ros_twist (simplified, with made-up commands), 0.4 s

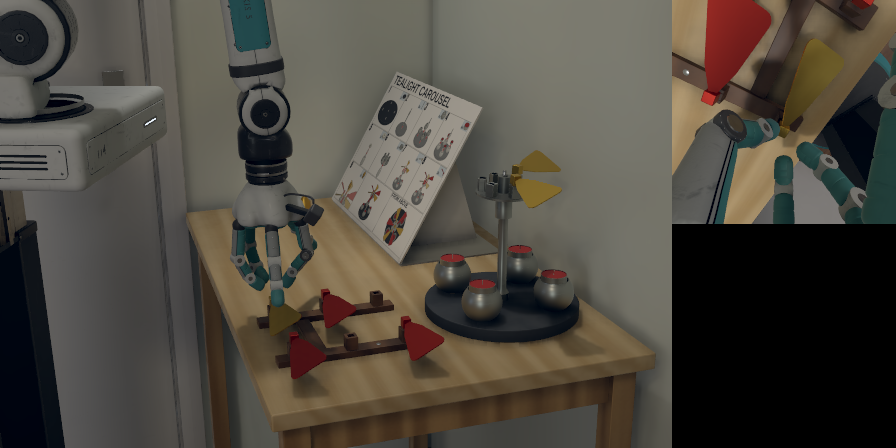R 347 94 856, 0 0 -100, -100 2 0, 24, tips 0 -20 146, 113 -37 129, 12 16 147, -12 16 147, -112 -36 130. Base. Camera 655 -1158 1357, -16 94 -31, 99 16 -3

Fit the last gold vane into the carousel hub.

twist: {linear: {x: 0.000, y: -0.003, z: -0.075}, angular: {x: 0.00, y: 0.00, z: 0.00}}
gripper: {position: 0.024}
thumb: {thumb_x: 0.000, thumb_y: 0.000, thumb_z: 0.000}
index: {index_x: 0.000, index_y: 0.000, index_z: 0.000}
middle: {middle_x: 0.000, middle_y: 0.000, middle_z: 0.000}
ring: {ring_x: 0.000, ring_y: 0.000, ring_z: 0.000}
little: {little_x: 0.000, little_y: 0.000, little_z: 0.000}
cmd_vel: {linear: {x: 0.000, y: 0.000}, angular: {z: 0.000}}
